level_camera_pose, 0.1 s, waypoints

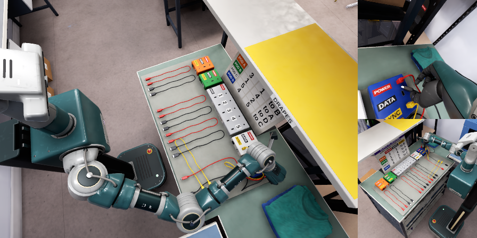R 356 800 71, 2 100 3, 84 0 -54, 9, tips 15 30 124, 16 64 125, 6 43 74, -10 40 66, -21 39 60. Base. Camera 1723, -5 92 38, 100 5 0
R589700268502600503584500446009t500500500i500500500m500500500r500500500l500500500 B500500500

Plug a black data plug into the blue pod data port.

R589706268503600502584499446010i499500500m500500499
